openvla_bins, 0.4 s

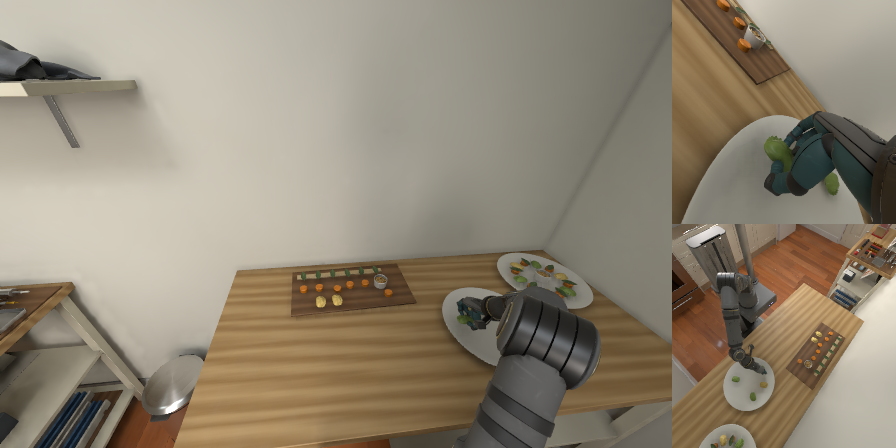R 405 302 756, -1 85 52, -17 -52 84, 13, tips 14 20 90, 14 55 92, 5 36 60. Base. Camera 689, 0 -85 -52

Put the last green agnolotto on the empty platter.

130 140 134 128 129 129 38 128 128 128 128 128 128 128 128 129 128 128 128
